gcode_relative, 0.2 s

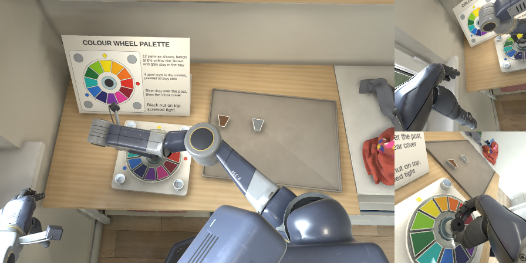R 492 58 829, 0 0 -100, -22 -98 0, 26, tips 13 27 124, 24 68 125, 6 68 125, -10 42 57, -22 42 51. L 316 354 1052, 0 0 -100, -100 0 0, 96, tips 15 12 123, 21 -106 124, 4 -106 125, -13 -107 122, -28 -104 102. Base. Camera 70 39 1847, 39 -13 -91, -33 -95 0

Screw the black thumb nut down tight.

T1 G91 G1 X-0.5 Y-0.4 Z0.9 A0.2 B-0.2 C7.7 S31.0
T1 M100 (thumb) 0.1 -3.8 -0.1
T1 M100 (index) -0.2 2.9 0.0
T1 M100 (middle) -0.1 2.8 0.1
